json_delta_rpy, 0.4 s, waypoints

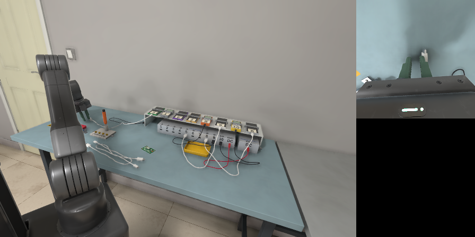R 206 677 22, 20 8 -98, 95 21 22, 19. Base. Camera 44 -508 505, 57 72 -40, 80 -60 5

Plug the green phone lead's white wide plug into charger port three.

{"arm": {"position": {"x": 29.1, "y": 4.3, "z": -2.4}, "rotation": {"roll": 1.6, "pitch": 0.8, "yaw": 0.5}}, "base": {"forward": 0.1, "left": 0.1, "turn_left": 0.0}}
